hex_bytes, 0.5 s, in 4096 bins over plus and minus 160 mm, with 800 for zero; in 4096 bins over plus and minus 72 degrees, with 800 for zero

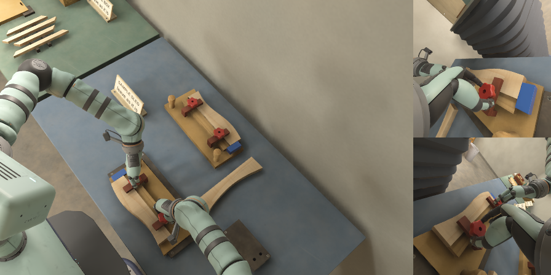R -70 1174 420, 1 100 -1, -75 1 66, 20, tips 13 18 104, 15 64 105, 5 36 54. L -174 1173 544, 0 100 0, -18 0 98, 20, tips 13 -18 104, 11 -64 105, 6 -37 54. Base. Camera 2066, 4 86 52, 100 -5 0

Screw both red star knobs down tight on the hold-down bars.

8068077F97F980FEA2EF480F7F87FD8008008008008008007FE7FC800801806EB8EF17F18008008008008008007F37F8800800800
